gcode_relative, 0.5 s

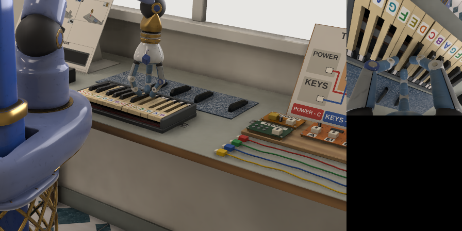R 387 -155 64, -7 2 -100, 24 97 0, 27, tips 0 -22 147, 19 10 146, -18 10 145. Base. Camera -1140 -750 611, 89 29 -35, 33 -94 5

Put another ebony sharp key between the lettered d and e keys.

G91 G1 X25.4 Y6.0 Z27.4 A-0.1 B-0.3 C0.3 S28.2
M100 (index) 0.3 -0.6 -0.8
M100 (middle) 0.3 -0.2 -0.4
